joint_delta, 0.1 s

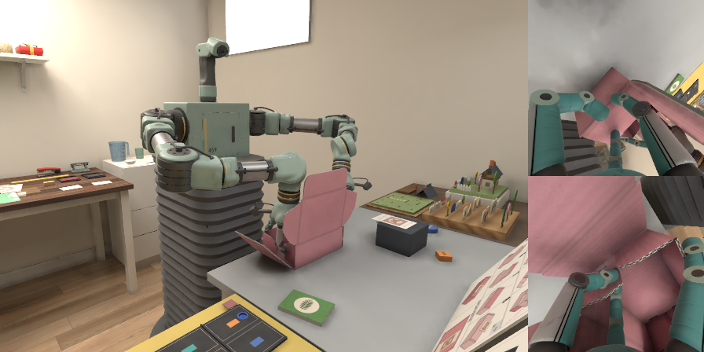R joints 78 23 -87 92 -130 107 107, 487 -71 837, -9 4 -99, -30 95 6, 60, tips 0 -4 143, 85 50 138, -9 6 145. L joints 87 48 -98 110 -113 61 30, 516 140 888, 24 -42 -87, 92 -20 35, 51, tips 0 0 147, 17 -9 108, -70 -42 147. Torso joints 336. Base. Camera 1033 -678 1236, -70 67 -22, 69 72 1

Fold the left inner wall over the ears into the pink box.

R493498495497489492505485t500505497i487494508m510494494 L545421444481439591516496t500501500i500500500m502510504 B500500500
